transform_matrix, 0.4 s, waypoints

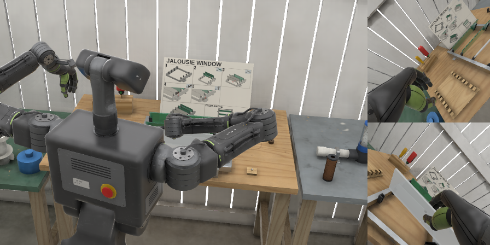R 471 -22 184, 39 4 -92, 84 38 38, 0, tips 15 39 124, 21 57 124, 4 52 125, -12 52 122, -28 54 110. L 421 395 301, 0 0 -100, -100 0 0, 26, tips 15 -26 125, 21 -67 125, 4 -67 125, -13 -68 122, -28 -70 109. Base. Camera -892 -553 1134, 80 29 -52, 36 -93 3
right matrix: -0.365 0.844 0.394 0.471 0.924 0.380 0.044 -0.022 -0.112 0.380 -0.918 0.184; gripper: 0.000; thumb: 0.015 0.039 0.124; index: 0.021 0.057 0.124; middle: 0.004 0.052 0.125; ring: -0.012 0.052 0.122; little: -0.028 0.054 0.110
left matrix: -0.002 -1.000 -0.004 0.421 -1.000 0.002 0.004 0.395 -0.004 0.004 -1.000 0.301; gripper: 0.026; thumb: 0.015 -0.026 0.125; index: 0.021 -0.067 0.125; middle: 0.004 -0.067 0.125; ring: -0.013 -0.068 0.122; little: -0.028 -0.070 0.109
base: 0.000 0.000 0.000

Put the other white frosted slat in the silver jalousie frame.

right matrix: -0.363 0.844 0.395 0.476 0.925 0.377 0.046 -0.022 -0.111 0.382 -0.917 0.172; thumb: 0.015 0.053 0.118; index: 0.020 0.050 0.121; middle: 0.005 0.044 0.120; ring: -0.012 0.053 0.122
left matrix: -0.002 -1.000 -0.005 0.420 -1.000 0.002 0.004 0.395 -0.004 0.005 -1.000 0.301
